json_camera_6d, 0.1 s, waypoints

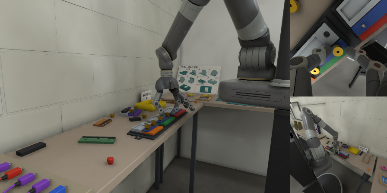R 111 74 964, 5 98 18, 96 -9 26, 31, tips 0 -28 176, 30 119 161, 0 26 178, -30 119 162. Base. Camera 1085, 1 -99 -17
{"arm": {"position": [0.111, 0.074, 0.964], "rotation": [-0.277, -0.165, 0.947, 0.960, -0.094, 0.264], "gripper": 0.031, "thumb": [0.000, -0.028, 0.176], "index": [0.030, 0.119, 0.161], "middle": [0.000, 0.026, 0.178], "ring": [-0.030, 0.119, 0.162]}, "base": [0.000, 0.000, 0.000]}

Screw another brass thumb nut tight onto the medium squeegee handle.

{"arm": {"position": [0.111, 0.073, 0.964], "rotation": [-0.490, -0.152, 0.858, 0.871, -0.133, 0.473], "gripper": 0.031, "thumb": [0.000, -0.028, 0.176], "index": [0.030, 0.124, 0.158], "middle": [0.000, 0.026, 0.178], "ring": [-0.030, 0.124, 0.158]}, "base": [0.000, 0.000, 0.000]}
